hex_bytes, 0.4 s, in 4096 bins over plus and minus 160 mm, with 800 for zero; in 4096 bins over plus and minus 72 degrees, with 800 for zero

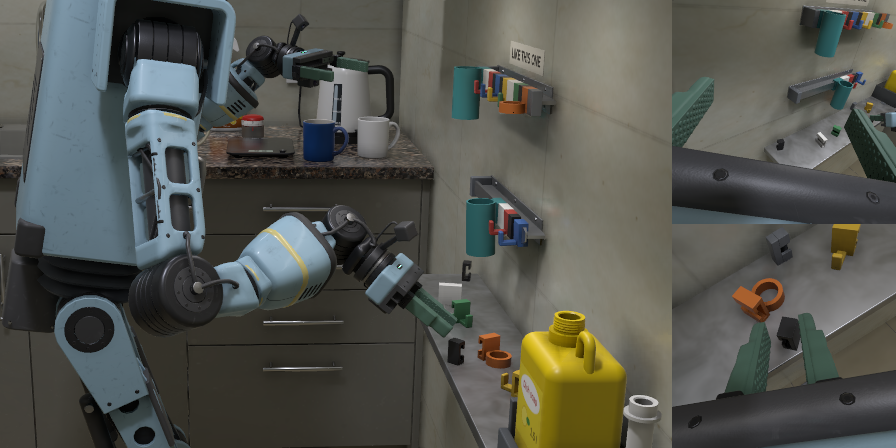R 173 513 1374, 78 57 -26, -31 -1 -95, 25. L 23 203 1989, 81 7 -59, -59 9 -80, 110. Base. Camera 572, 0 25 97, 100 -2 0

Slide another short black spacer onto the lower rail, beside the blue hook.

8198528219767FA6F7C55800800800800800800000800800800
